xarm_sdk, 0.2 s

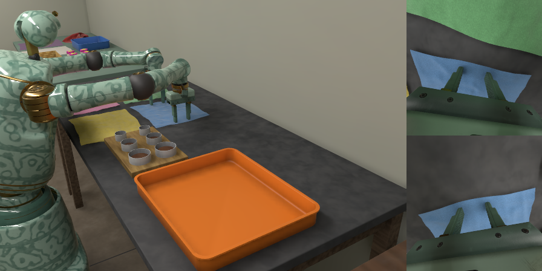R 678 -140 14, -1 0 -100, -100 2 1, 50. L 678 117 15, -2 0 -100, 100 -2 -2, 50. Base. Camera 33 -1483 606, 44 80 -41, 87 -50 -4
right.set_servo_cartesian([678.2, -140.4, 13.9, 179.7, 0.2, -91.0])
right.set_gripper_position(383)
left.set_servo_cartesian([677.6, 117.2, 14.6, -179.0, 0.2, 88.9])
left.set_gripper_position(385)
base.move(0.0, 0.0, 0.0)

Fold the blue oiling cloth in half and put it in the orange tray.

right.set_servo_cartesian([677.9, -140.7, 11.1, 179.4, 0.2, -91.1])
right.set_gripper_position(384)
left.set_servo_cartesian([677.3, 116.9, 12.7, -178.9, 0.2, 89.0])
base.move(0.1, -0.2, 0.0)
